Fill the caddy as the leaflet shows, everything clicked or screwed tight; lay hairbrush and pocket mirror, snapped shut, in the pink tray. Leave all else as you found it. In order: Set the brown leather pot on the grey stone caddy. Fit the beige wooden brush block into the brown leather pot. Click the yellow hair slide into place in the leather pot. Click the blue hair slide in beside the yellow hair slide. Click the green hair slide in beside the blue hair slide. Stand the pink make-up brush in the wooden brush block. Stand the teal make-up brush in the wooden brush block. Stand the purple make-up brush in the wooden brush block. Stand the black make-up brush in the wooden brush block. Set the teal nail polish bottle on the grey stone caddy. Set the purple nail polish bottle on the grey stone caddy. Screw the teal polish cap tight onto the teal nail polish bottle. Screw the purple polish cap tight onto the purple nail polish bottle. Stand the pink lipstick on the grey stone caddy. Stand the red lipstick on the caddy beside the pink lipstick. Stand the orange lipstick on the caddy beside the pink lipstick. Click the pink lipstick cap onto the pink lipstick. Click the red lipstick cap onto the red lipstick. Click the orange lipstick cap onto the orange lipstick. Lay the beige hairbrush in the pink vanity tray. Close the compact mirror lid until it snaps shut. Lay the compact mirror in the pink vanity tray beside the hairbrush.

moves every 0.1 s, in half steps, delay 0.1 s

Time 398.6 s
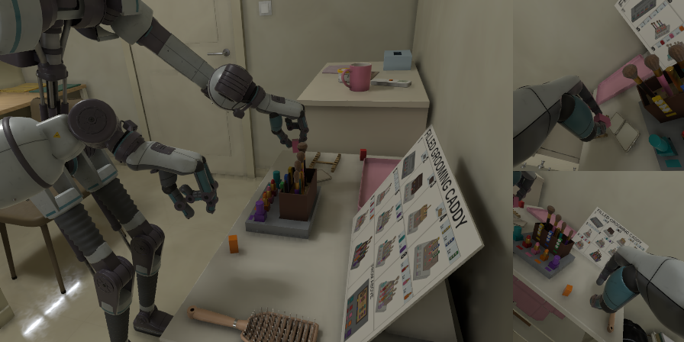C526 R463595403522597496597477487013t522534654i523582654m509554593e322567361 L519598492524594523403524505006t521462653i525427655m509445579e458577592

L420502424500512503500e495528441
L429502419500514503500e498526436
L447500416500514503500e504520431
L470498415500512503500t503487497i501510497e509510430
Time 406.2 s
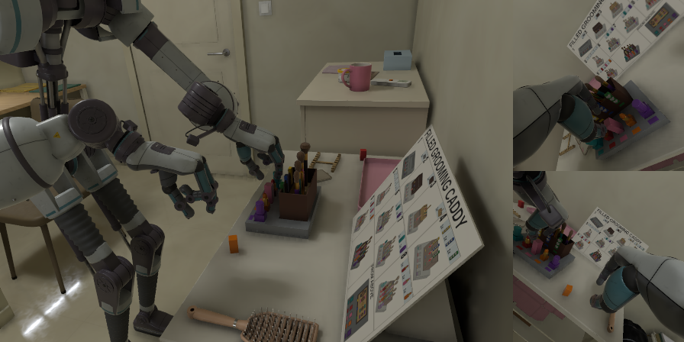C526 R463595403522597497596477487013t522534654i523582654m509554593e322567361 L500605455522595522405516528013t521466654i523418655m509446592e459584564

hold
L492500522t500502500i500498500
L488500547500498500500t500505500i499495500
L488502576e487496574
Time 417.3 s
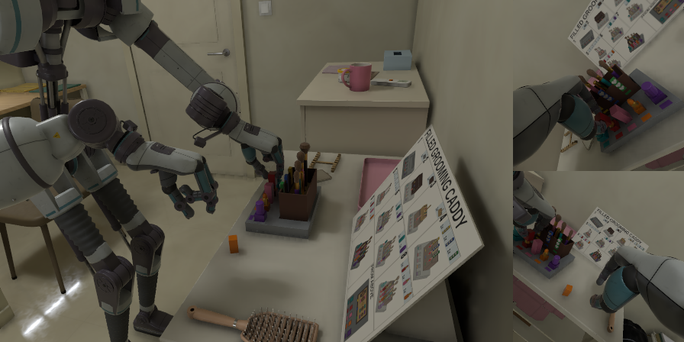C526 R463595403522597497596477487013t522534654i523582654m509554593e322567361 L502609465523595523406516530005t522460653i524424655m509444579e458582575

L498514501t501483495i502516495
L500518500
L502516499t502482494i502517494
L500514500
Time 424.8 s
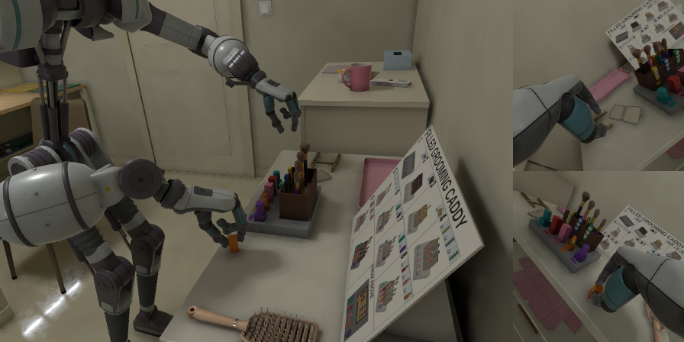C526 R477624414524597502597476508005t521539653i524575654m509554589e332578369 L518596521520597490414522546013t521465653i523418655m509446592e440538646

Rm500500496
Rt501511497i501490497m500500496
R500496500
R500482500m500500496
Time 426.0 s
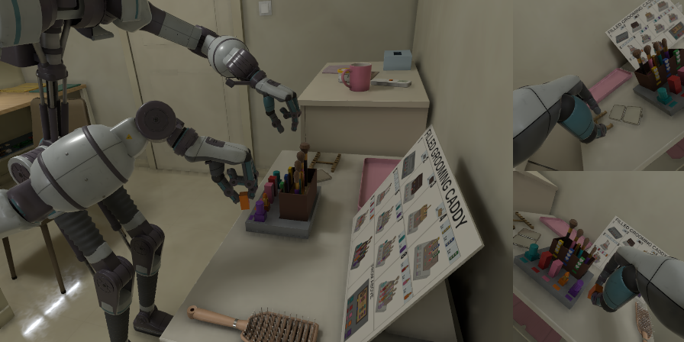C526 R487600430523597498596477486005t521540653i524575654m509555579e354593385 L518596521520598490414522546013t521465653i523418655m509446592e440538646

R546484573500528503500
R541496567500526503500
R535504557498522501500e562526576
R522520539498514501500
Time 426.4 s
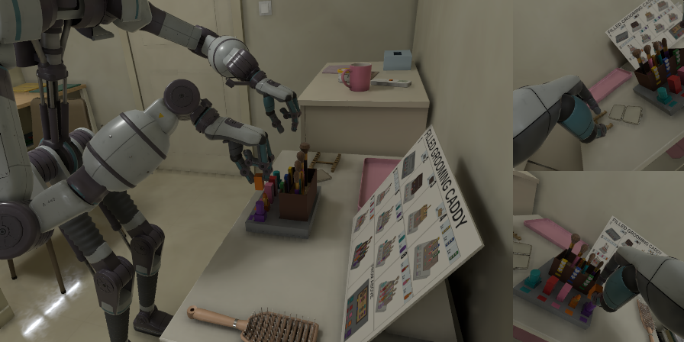C526 R495598442520598496593479470005t521540653i524575654m509555579e367600401 L518596521520597490414522546013t521465653i523418655m509446592e440538646

R511528519498506501500
R502524506
R501512502500502500500
hold
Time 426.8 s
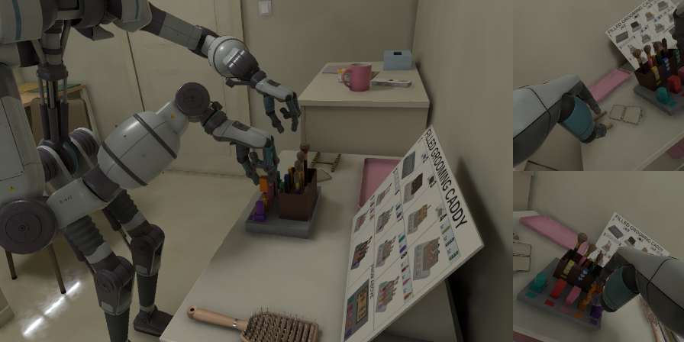C526 R497602446519598494592480465005t521540653i524575654m509555579e371602407 L518596521520597490414522546013t521465653i523418655m509446592e440537646

hold
hold
hold
R500504500498500501500
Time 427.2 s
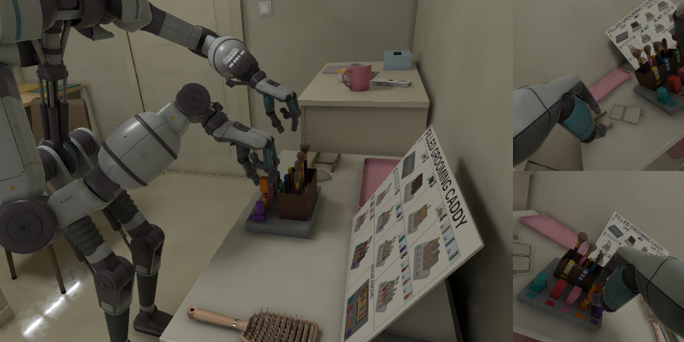C526 R497603446519598494591480465005t521540653i524575654m509555579e371603408 L518596521520597490414522546013t521465653i523418655m509446592e440537646

R498506501498500504500
R500506503
R501504502498500501500
R500506500498500501500
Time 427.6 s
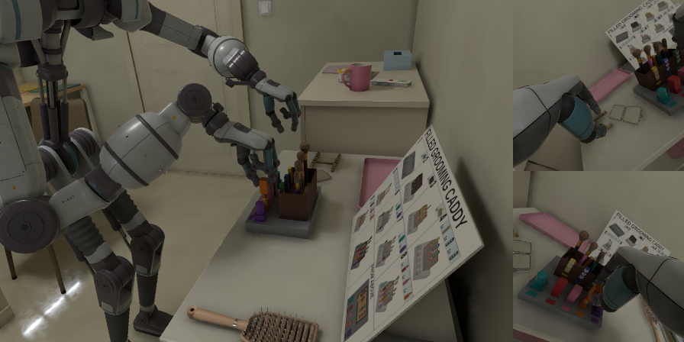C526 R497604446517598493592481465005t521540653i524575654m509555579e371603408 L518596521520597490414522546013t521465653i523418655m509446592e440537646

R500506500
R500508500
R500508500
R500508500
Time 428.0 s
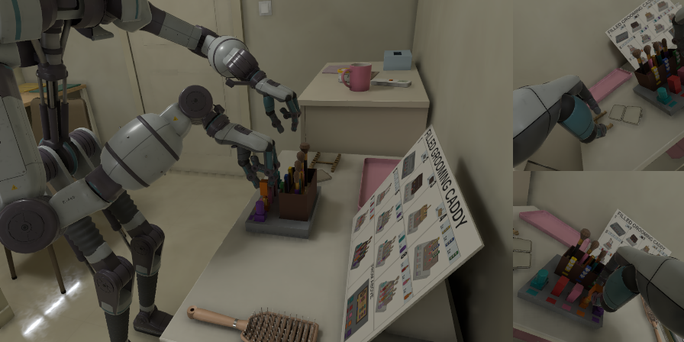C526 R497605446517598492592482465005t521540653i524575654m509555579e371603409 L518596521520597490414522546013t521465653i523418655m509446592e440537646

R500508500
R500508500
R500508500
R500508500
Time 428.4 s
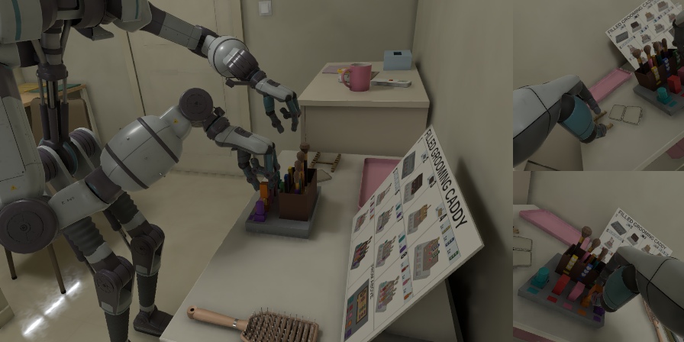C526 R497607446517598492592482465005t521540653i524575654m509555579e370603409 L518596521520597490414522546013t521465653i523418655m509446592e440537646

R499508498
R499508498
R500508500
R500506500
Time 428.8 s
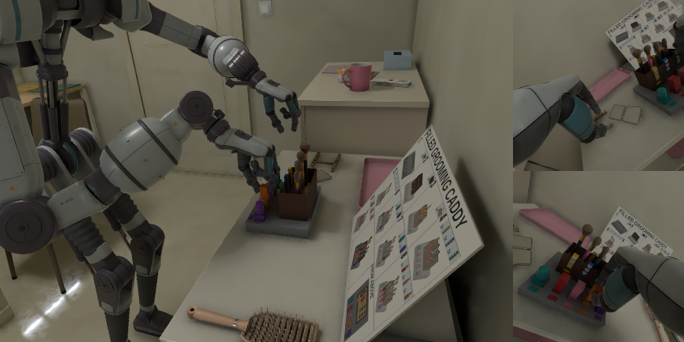C526 R497608446517598492592482465005t521540653i524575654m509555579e369603409 L518596521520597490414522546013t521465653i523418655m509446592e440537646

hold
hold
hold
R500506500t503515496i502487496
R500512500t503516495i502486495
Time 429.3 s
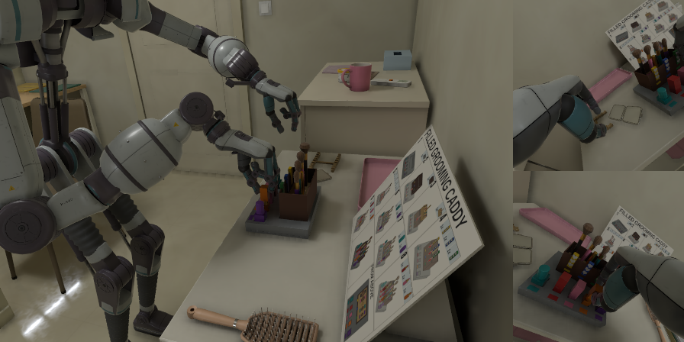C526 R497609446517598492592482465005t521540653i524575654m509555579e369603409 L518596521520597490414522546013t521465653i523418655m509446592e440537646

R500516500t503517495i503485495
R500516500
R500514500
R500514500e496498493
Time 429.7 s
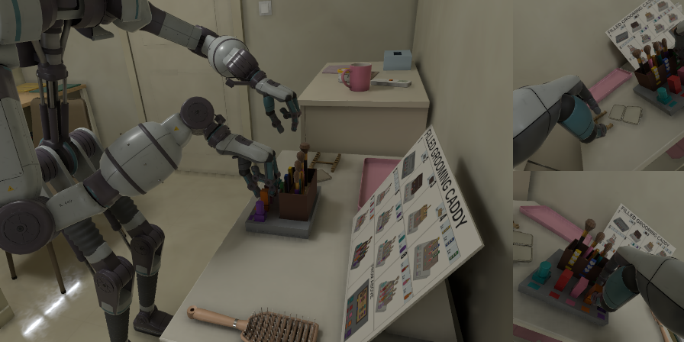C526 R497612446517598492592482465005t522540653i525575654m509555579e368603409 L518596521520597490414522546013t521465653i523418655m509446592e440537646

R500514500
R500518500
R500522500
R501524502
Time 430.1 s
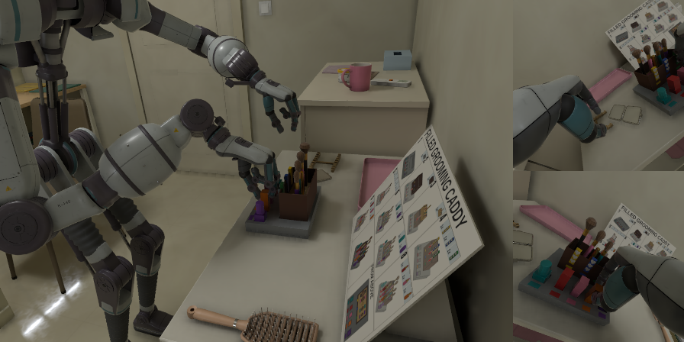C526 R497613446517598492592481465004t521541652i525576654m509555579e367603408 L517596521520597490414522546013t521465653i523418655m509446592e440537646

hold
hold
hold
R502504499
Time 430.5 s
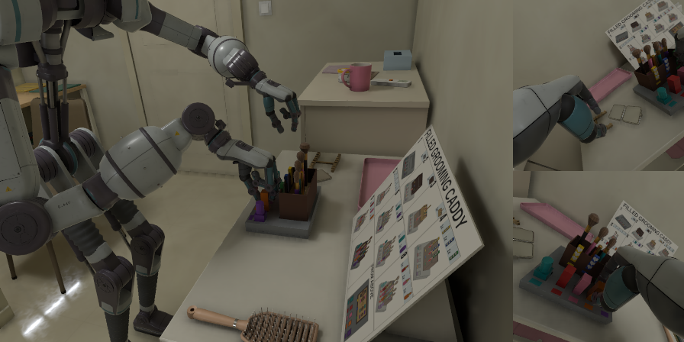C526 R497615446517598492592482465004t521541652i525576654m509555579e367603409 L518596521520597490414522546013t521465653i523418655m509446592e440538646

R502506499t502518494i502481493
R502512499t503521493i503478492
R502518499t502522493i503477492
R502518499t503522493
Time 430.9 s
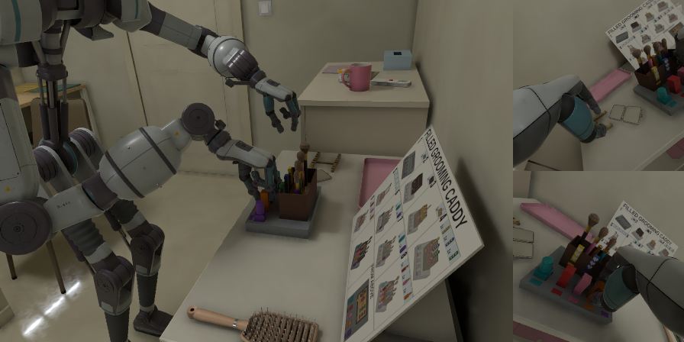C526 R497615446517598492592481465003t521542652i524575654m509555579e366603409 L518596521520597490414522546013t521465653i523418655m509446592e440537646

hold
hold
hold
R503510497t502511497i502488497
R503502497t500501500i500500501
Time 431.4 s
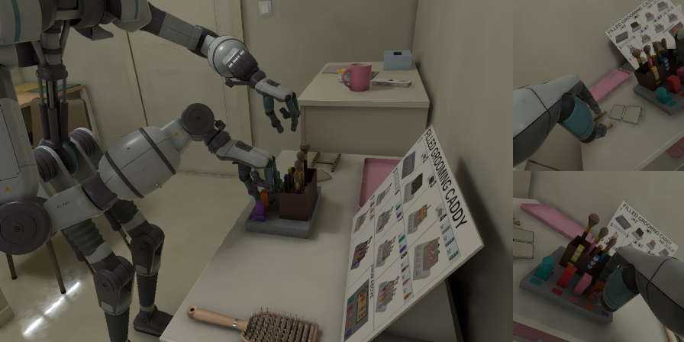C526 R497615447517598493592481465003t520542652i524576654m509555579e366603409 L517596522520597490414522546013t521465653i523418655m509446592e440537646

R503502497t500499500i500501500
R502502499
Rt500500499i500500499
R500498500t500500499i500501500
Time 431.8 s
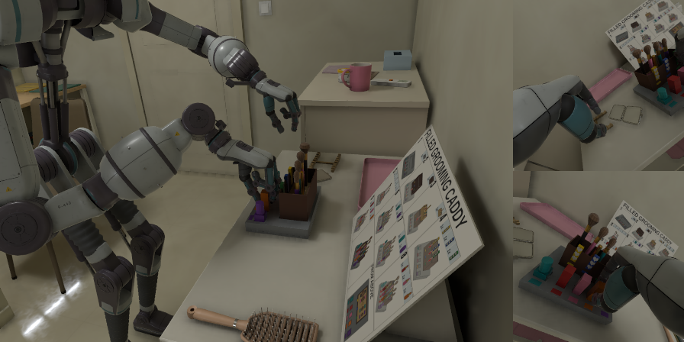C526 R497616446517598492592482465007t520539652i524578655m509555579e366604409 L518596521520597490414522546013t521465653i523418655m509446592e440538646

R500488500t500498500i499503500
R500476500
R501464502
R500462500t501498501i500501500m500499506
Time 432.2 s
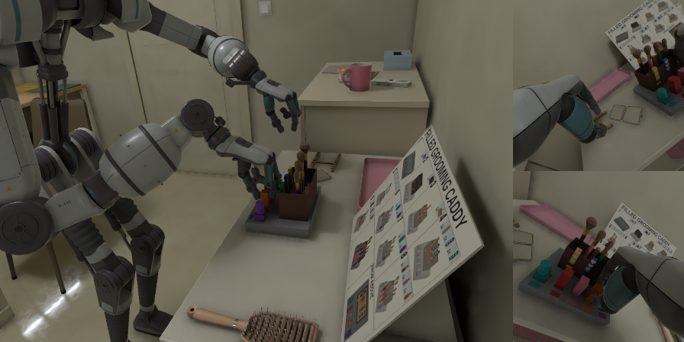C526 R497612446517598492592481465010t520538652i523580655m509555579e367603409 L518596521520597490414522546013t521465653i523418655m509446592e440537646

R500462500t501498501i500501500m500498509
R500468500t501498501m500500509
R500480500t501498500m499500506e513496494
R500492500
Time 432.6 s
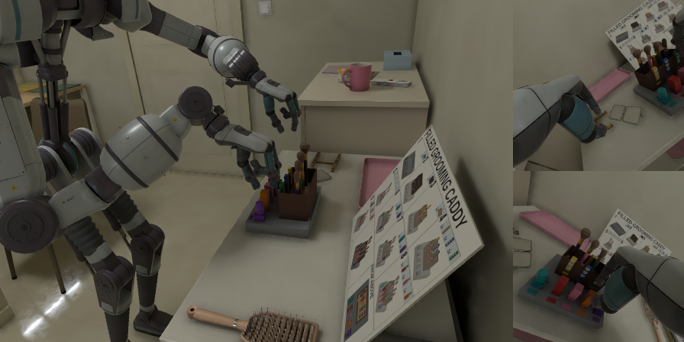C526 R497605446517598492592481465012t521535653i523582655m509554588e370603409 L518596521520597490414522546013t521465653i523418655m509446592e440537646

Rm500500503
hold
R500500500m500501502 L500500500
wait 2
Lt500505501i499493501
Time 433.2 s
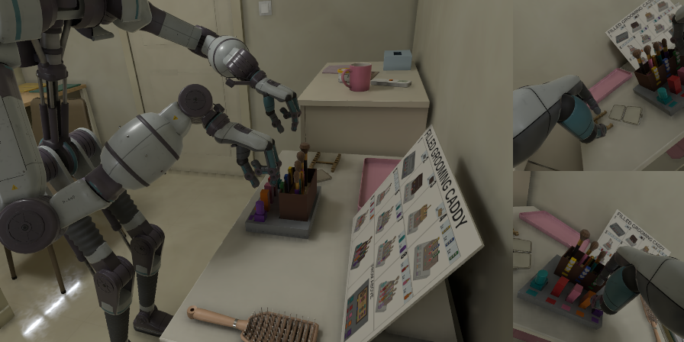C526 R497604446517598492592482465013t521534653i523582655m509555593e371602408 L518596521520597490414522546013t521465653i523418655m509446592e440537646

Lt499520503i498478502
Lt500535501i499465500
Lt501538498i500466497
Lt501528496i500476496
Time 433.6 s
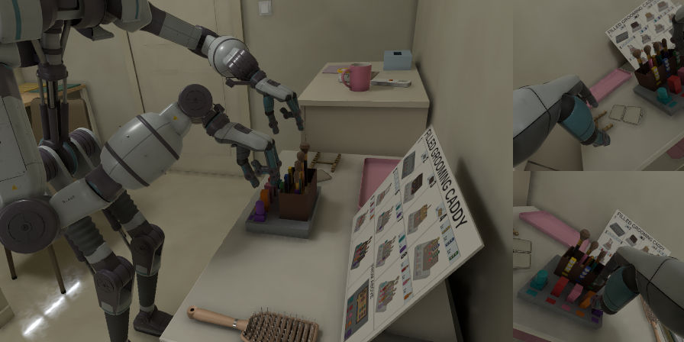C526 R497604446517598492592482465013t521534653i523582655m509555593e371602408 L518596521520597490414522546055t521492656i521388656m509446592e440538646

Lt500515497i500488497
hold
hold
hold
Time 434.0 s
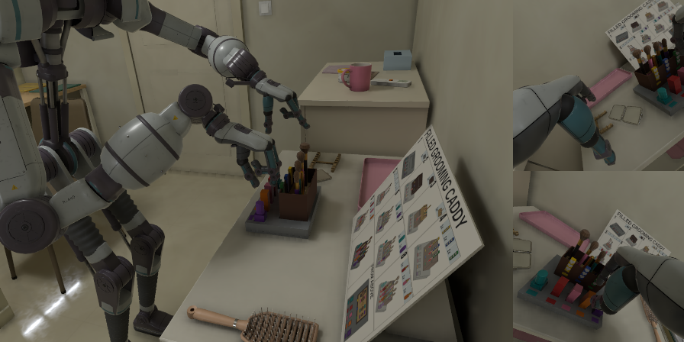C526 R497604446517598492592482465013t521534653i523582655m509555593e371602408 L518596521520597490414522546083t521514652i522374654m509446592e440538646

R485494479500498500500 L488500479500506500500t501498501i500502501
R469486458500496500500 L474500454501514502500t500495501i499505500
R453480435502494499500 L462500430503520500500t500492501i500508500
R444476422502492499500e431472422 L454498418504522502500t500490501i500509500
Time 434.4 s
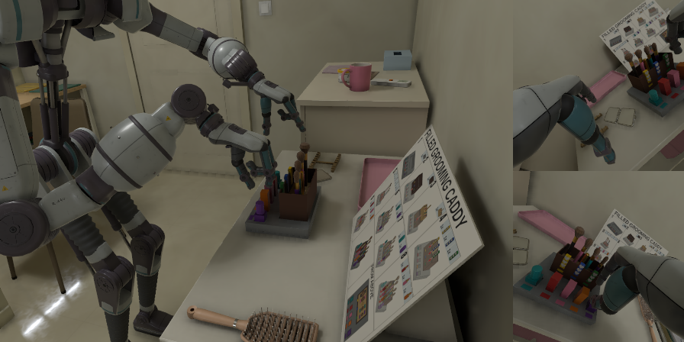C526 R493602441517598493592481467013t521534653i523582655m509555593e368602405 L514596515519598489417522552077t521511652i521380655m509446592e441540644

R436476412500492497500e419462411 L447500409504524502500t500489501i500509500
R435472408499492498500 L445498405504526502500t500493499i500510500
R435474408500490500500 L446502402504528502500t500495499i500510497
R435470408500490500500 L447500403504528502500t500493499i501510491e542540433
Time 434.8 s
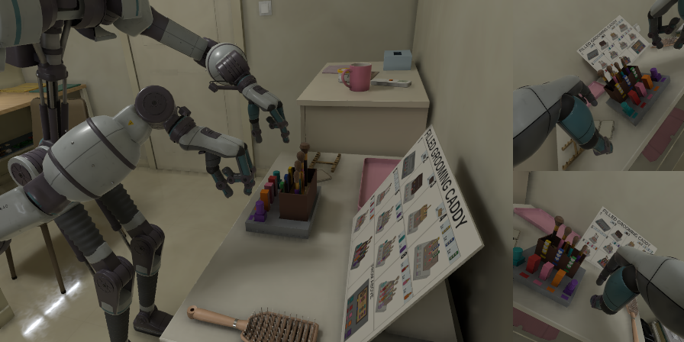C526 R479596421519598493594480474013t521534653i523582655m509555593e348592383 L502596494516598489429519568057t522498653i522395654m509446592e449552631

R435472408502492499500 L446500402504528502500t500491500i502510486e544538428
R434472407502492499500 L446500402504528502500t500491497i503509484e543538424
R432472408502492499500 L447502401504528502500t501491491i502508490e542538417
R434472409500492500500 L452502399504526502500t502489484e541534413
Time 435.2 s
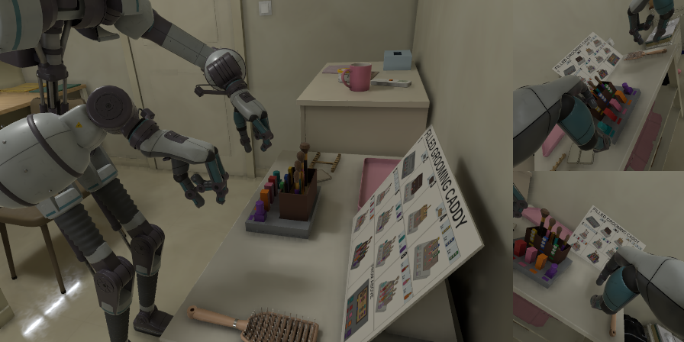C526 R467591404520598495595479479013t521534653i523582655m509555593e332580370 L492596476513599489442516580040t522487652i524408637m509446592e456558620

R436472412500492500500 L455506397505526503500t502490483i500503499
R440474414500492500500e402406465 L459508396505528503500t501491489i501504500
R444476422502492499500e408438494 L466512395503528503500t500492496
R449480428502492499500e419448503 L472514395503528503500t500500502i501503499
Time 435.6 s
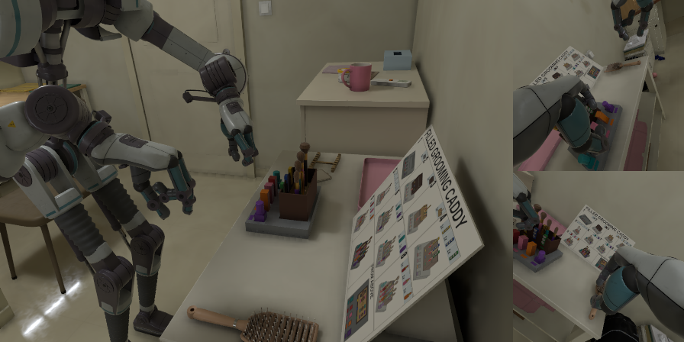C526 R454585387521598496596478485013t521534653i523582655m509555593e311558358 L483597455510599491459512590024t524474634i525413635m509446592e465565600

R454482437500494500500 L478518393504526502500t500504500i500501500
R461482444499496498500 L484518391503526500500t500501499
R468488453500496500500 L488526390504526502500t500498498
R476490465 L495528392504526502500t500497499
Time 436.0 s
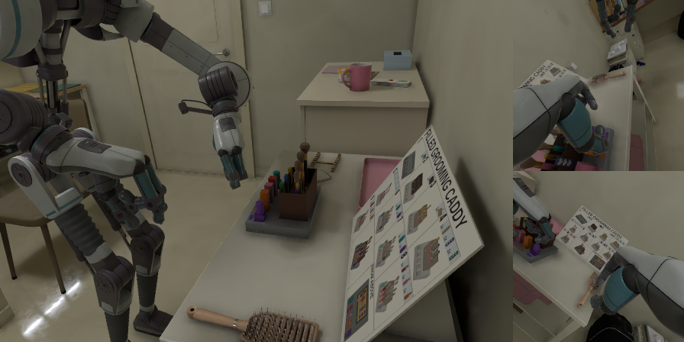C526 R445581375523597497597477489013t521534653i523582655m509555593e296548359 L478602433507599492477509597023t524474634i526414635m509446592e472568579

R486492478500498500500 L500526392503526503500i500501500e526490394
L505530394501524502500t500496499i500505498m500500498e521486395
R499500498 L506532393501524502500t500499500i499500500m499500501
L507534394501524502500t500498500i500498500
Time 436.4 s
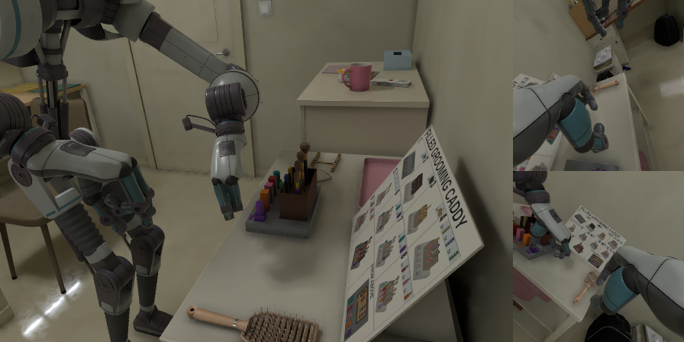C526 R443580371522597498597477491013t521534653i523582655m509555593e292544359 L478607411504600495494506600018t524470633i526417634m509446591e477566556

L509532393501524502500
L509532393503524500500
L507532397503524500500
L507530400501522502500
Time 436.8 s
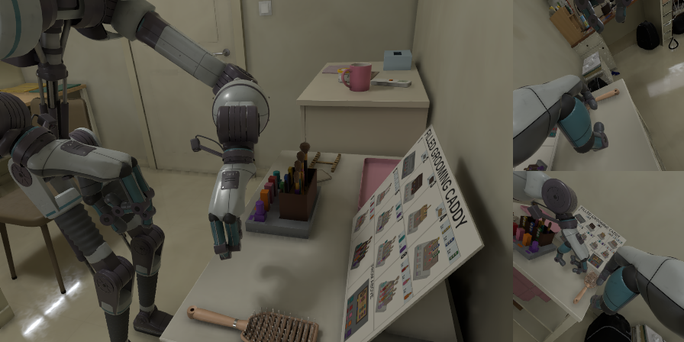C526 R443580371522597497597478490013t521534653i523582655m509555593e292544359 L480615386502600497515502599018t524469633i526414635m508446593e478561526

L506530408501520502500
L505526417501518502500e484466398
L505522428502516499500e495448410
L508518438502514499500e496442417
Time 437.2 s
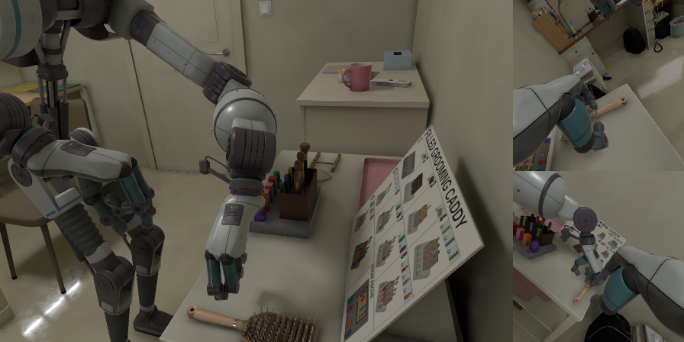C526 R443580371522597497597478490013t521534653i523582655m509555593e292544359 L480620370500600499527501596018t524469633i526414635m508446593e474557509

L506516451500510500500e490452430
L506512461500508500500e489464444
L503508476e492480465
L501504489
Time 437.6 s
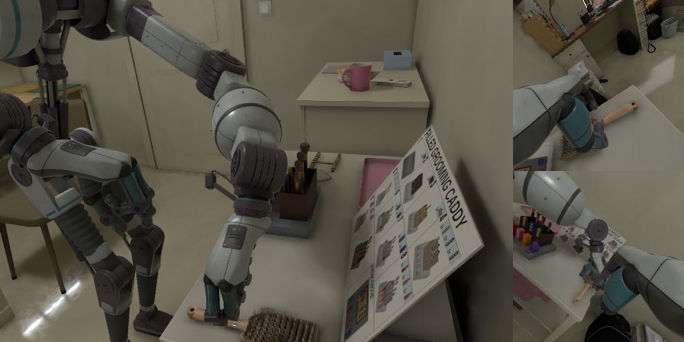C526 R443580371522597497597478490013t521534653i523582655m509555593e292544359 L481623360500600500534500594018t524469633i526414635m508446593e472547493

hold
hold
L501502502
hold
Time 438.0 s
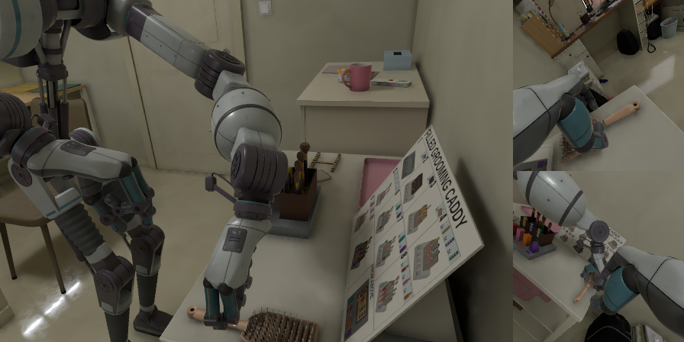C526 R443580371522597497597478490013t521534653i523582655m509555593e292544359 L481623360501600500534500594018t524469633i526414635m508446593e472546491

L500504500
L490516503500502500500
L484530506
L487542506
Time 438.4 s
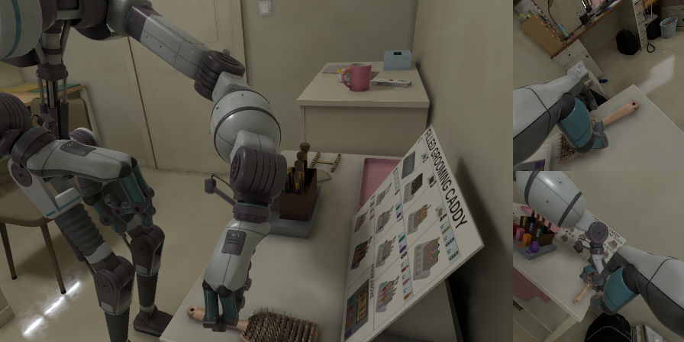C526 R443580371522597498597477490013t521534653i523582655m509555593e292544359 L480625360500600500535500594018t524469633i526414635m508446593e471547491

L494542502
L497538500
L499528498
L500516500
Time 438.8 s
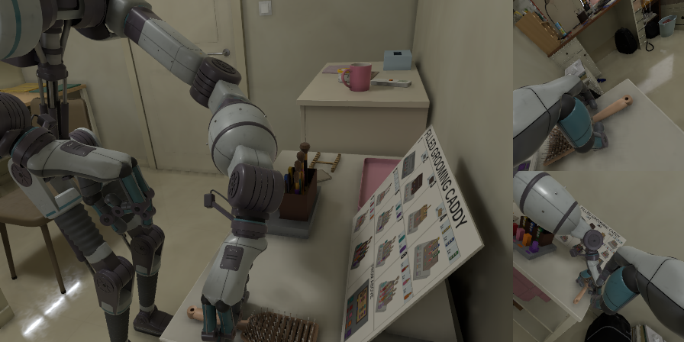C526 R443580371522597498597478490013t521534653i523582655m509555593e292544359 L479633360500600500535500594018t524469633i526414635m508446593e468551491

hold
Li500500501
hold
Lt500499500
Lt500496500i500504501
hold
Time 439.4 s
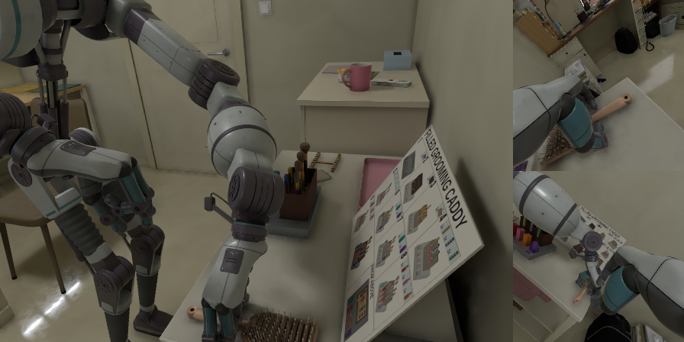C526 R443580371522597497597477490013t521534653i523582655m509555593e292544359 L479634360500600500535500594018t524469633i526415634m508446593e467552490

Lt500496501i500504501
Lt500498500i501504500
Lt500498500i501505500
Lt500498500
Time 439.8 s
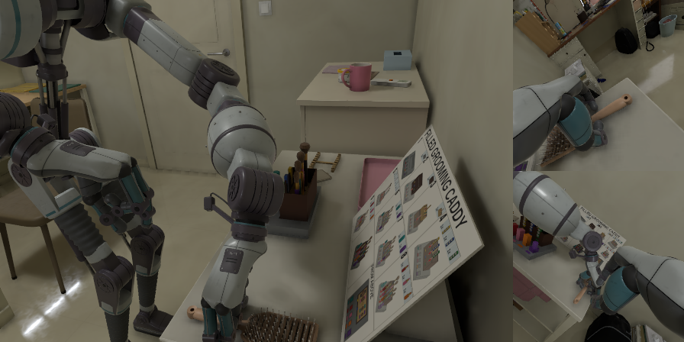C526 R442580371522597498597477490013t521534653i523582655m509555593e292544359 L479634360500600499535500594011t524464633i526419635m508446593e467552490

Lt500498500i500504501
Lt500497500i500504501
Lt500497500i500504501
L501504502501500502500t499500500i500501501
